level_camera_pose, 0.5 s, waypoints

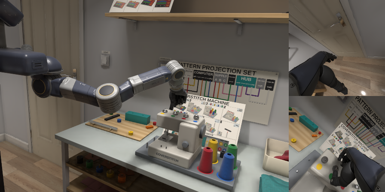R 165 329 1029, -1 100 0, 39 1 92, 22, tips 16 21 106, 17 73 108, 7 43 74, -10 40 66, -22 39 60. L -713 328 1468, 0 100 0, 17 0 -98, 96, tips 15 12 123, 21 -106 124, 4 -106 125, -13 -107 122, -28 -104 102. Base. Camera 579, 2 25 97, 100 -6 0
R541582507499600500539501592022t500500500i500500500m500500500r500500500l500500500 L322582617500600500517500402096t500500500i500500500m500500500r500500500l500500500 B500500500

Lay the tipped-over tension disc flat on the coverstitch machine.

R526572513499600499509501600022
